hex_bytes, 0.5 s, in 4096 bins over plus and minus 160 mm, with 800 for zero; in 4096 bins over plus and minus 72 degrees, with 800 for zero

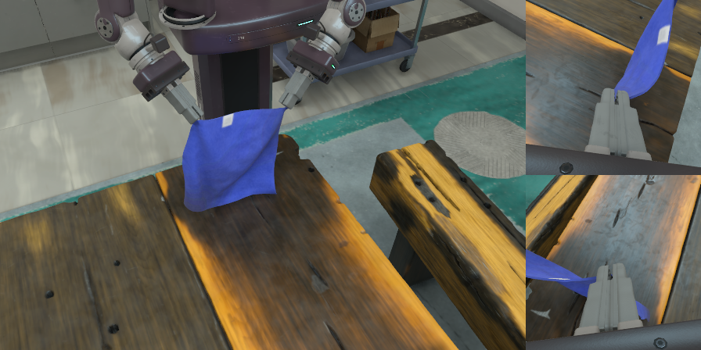R -135 591 737, 63 64 -44, -57 -1 -82, 3. L 53 618 818, -54 64 -55, -70 2 71, 2. Camera 865, 0 72 70, 100 0 0

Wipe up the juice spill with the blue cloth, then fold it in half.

6DD8199C582980B7EBFFE7668007047FF811805FFF
